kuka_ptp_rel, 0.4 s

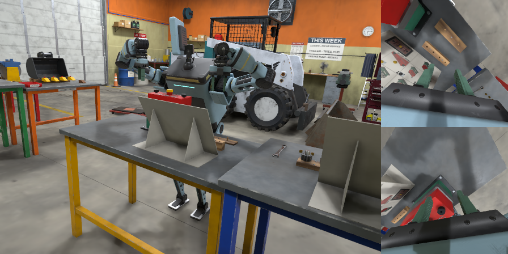R joints 148 36 -79 104 118 -109 104, 431 -157 1105, 1 0 -100, -49 -87 0, 60. L joints 165 70 -96 114 119 -115 -101, 379 365 1097, 0 1 -100, -50 87 1, 50. Torso joints 338. Base. Camera 1641 1001 1269, -81 -52 -27, -55 83 6

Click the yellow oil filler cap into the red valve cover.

R: PTP_REL {A1 -0.36, A2 1.86, A3 0.24, A4 -0.49, A5 -0.67, A6 -1.07, A7 -2.23}
L: PTP_REL {A1 0.01, A2 -0.10, A3 0.00, A4 0.01, A5 0.05, A6 0.02, A7 0.10}
